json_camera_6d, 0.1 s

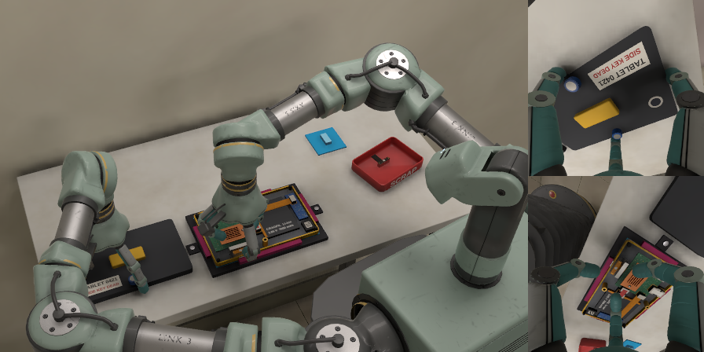R -44 118 1312, -1 70 72, -39 -66 64, 50, tips 0 -33 134, 29 16 134, -29 17 134. L -285 165 1324, -1 70 72, -92 27 -28, 142, tips 0 80 146, 72 -42 146, -72 -42 145. Base. Camera 1081, 1 -70 -72
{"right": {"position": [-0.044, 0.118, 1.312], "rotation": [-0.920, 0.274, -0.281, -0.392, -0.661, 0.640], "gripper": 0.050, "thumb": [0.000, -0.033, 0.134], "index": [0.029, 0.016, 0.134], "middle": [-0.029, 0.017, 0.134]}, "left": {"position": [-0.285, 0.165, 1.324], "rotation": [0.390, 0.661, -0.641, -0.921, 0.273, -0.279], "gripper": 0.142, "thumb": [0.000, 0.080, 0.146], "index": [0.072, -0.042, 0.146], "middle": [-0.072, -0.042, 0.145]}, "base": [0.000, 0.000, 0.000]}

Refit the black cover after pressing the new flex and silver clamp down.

{"right": {"position": [-0.044, 0.118, 1.311], "rotation": [-0.920, 0.274, -0.281, -0.392, -0.661, 0.640], "gripper": 0.044, "thumb": [0.000, -0.023, 0.138], "index": [0.026, 0.016, 0.140], "middle": [-0.027, 0.015, 0.140]}, "left": {"position": [-0.285, 0.165, 1.324], "rotation": [0.391, 0.661, -0.641, -0.921, 0.273, -0.279], "gripper": 0.133, "thumb": [0.000, 0.074, 0.148], "index": [0.049, -0.036, 0.152], "middle": [-0.049, -0.036, 0.151]}, "base": [0.000, 0.000, 0.000]}
